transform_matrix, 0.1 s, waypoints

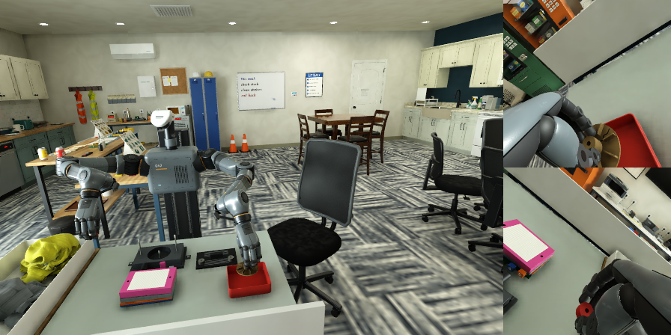R 606 -236 986, -1 0 -100, 100 -1 -1, 16, tips 16 31 123, 25 62 124, 6 64 124, -14 59 121. L 779 322 902, 1 0 -100, -97 -26 -1, 16, tips 17 -30 123, 25 -62 125, 6 -63 125, -13 -57 121. Base. Camera 1587 236 1491, -95 14 -28, 15 99 -4
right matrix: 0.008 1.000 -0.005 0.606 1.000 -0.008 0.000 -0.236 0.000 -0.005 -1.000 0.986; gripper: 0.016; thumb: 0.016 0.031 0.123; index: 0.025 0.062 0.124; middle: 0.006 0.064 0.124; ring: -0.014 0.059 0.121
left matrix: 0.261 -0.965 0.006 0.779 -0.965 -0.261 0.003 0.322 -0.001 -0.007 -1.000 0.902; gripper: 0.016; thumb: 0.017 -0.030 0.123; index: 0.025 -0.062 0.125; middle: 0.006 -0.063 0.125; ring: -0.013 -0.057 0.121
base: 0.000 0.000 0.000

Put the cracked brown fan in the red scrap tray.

right matrix: 0.003 1.000 -0.003 0.605 1.000 -0.003 -0.004 -0.236 -0.004 -0.003 -1.000 0.986; gripper: 0.002; thumb: 0.018 0.043 0.119; index: 0.024 0.054 0.121; middle: 0.006 0.060 0.123
left matrix: 0.262 -0.965 0.008 0.777 -0.965 -0.262 0.003 0.322 -0.001 -0.008 -1.000 0.894; gripper: 0.002; thumb: 0.019 -0.038 0.121; index: 0.025 -0.057 0.123; middle: 0.006 -0.061 0.124; ring: -0.014 -0.057 0.121
